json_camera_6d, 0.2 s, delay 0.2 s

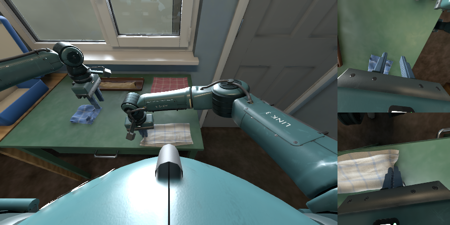R -115 105 573, 5 65 76, -99 10 -2, 3. L -309 -45 532, 1 65 76, 1 76 -65, 36. Base. Head 0 50. Camera 1268, 0 -65 -76
{"right": {"position": [-0.115, 0.105, 0.573], "rotation": [0.090, 0.756, -0.648, -0.995, 0.100, -0.022], "gripper": 0.003}, "left": {"position": [-0.309, -0.045, 0.532], "rotation": [1.000, -0.017, 0.002, 0.014, 0.760, -0.650], "gripper": 0.036}, "base": [0.000, 0.000, 0.000], "head": [0.001, 0.869]}

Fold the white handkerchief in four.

{"right": {"position": [-0.109, 0.097, 0.565], "rotation": [0.086, 0.756, -0.649, -0.996, 0.091, -0.026], "gripper": 0.002}, "left": {"position": [-0.309, -0.045, 0.532], "rotation": [1.000, -0.017, 0.002, 0.014, 0.760, -0.650], "gripper": 0.036}, "base": [0.000, 0.000, 0.000], "head": [0.002, 0.869]}
